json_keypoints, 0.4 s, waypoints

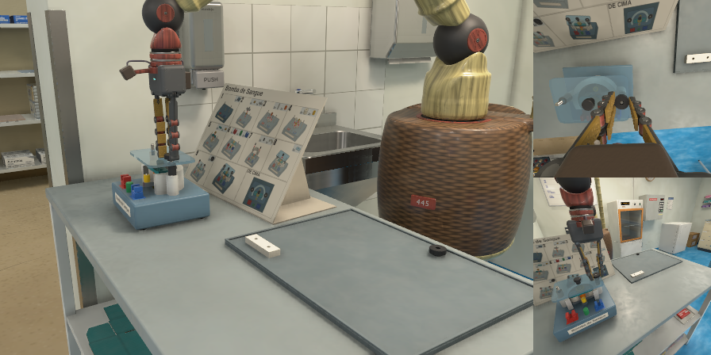R 629 -409 162, 0 0 -100, 39 92 0, 27. Camera 1337 393 401, -76 -58 -28, -61 79 0
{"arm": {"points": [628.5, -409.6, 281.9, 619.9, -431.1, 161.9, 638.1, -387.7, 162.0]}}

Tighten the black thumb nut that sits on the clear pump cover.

{"arm": {"points": [627.6, -409.7, 282.3, 616.9, -435.9, 162.3, 638.9, -383.1, 162.4]}}
